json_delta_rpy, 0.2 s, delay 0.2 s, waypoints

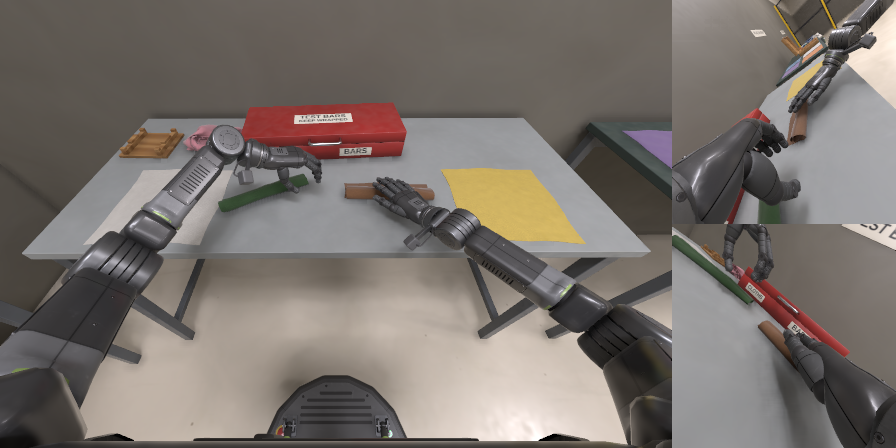R 577 -160 843, 41 24 -88, 76 44 47, 30, tips 56 103 74, 27 143 97, 5 153 102, -18 145 98, -40 123 85. L 608 81 936, 12 -33 -94, -32 88 -35, 50, tips 15 -14 124, 21 -79 125, 4 -80 125, -13 -80 122, -27 -82 109. Base. Head 0 49. Camera 85 -1 1395, 64 0 -77, 0 -100 0

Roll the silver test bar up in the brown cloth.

{"right": {"position": {"x": -8.4, "y": 0.6, "z": -13.2}, "rotation": {"roll": 0.0, "pitch": 0.0, "yaw": 0.5}, "thumb": {"thumb_x": 0.0, "thumb_y": -0.1, "thumb_z": 0.1}, "index": {"index_x": -0.1, "index_y": 0.0, "index_z": 0.1}, "middle": {"middle_x": 0.0, "middle_y": 0.4, "middle_z": -0.8}, "ring": {"ring_x": 0.0, "ring_y": 0.5, "ring_z": -0.3}, "little": {"little_x": -0.7, "little_y": -0.1, "little_z": 0.5}}, "left": {"position": {"x": 0.3, "y": 0.2, "z": -0.4}, "thumb": {"thumb_x": 0.1, "thumb_y": -0.3, "thumb_z": 0.0}, "index": {"index_x": 0.0, "index_y": 0.4, "index_z": 0.0}, "middle": {"middle_x": 0.0, "middle_y": 0.5, "middle_z": 0.0}, "ring": {"ring_x": 0.0, "ring_y": 0.3, "ring_z": 0.0}, "little": {"little_x": 0.1, "little_y": 0.4, "little_z": 0.2}}, "base": {"forward": -0.1, "left": -0.1, "turn_left": 0.0}}
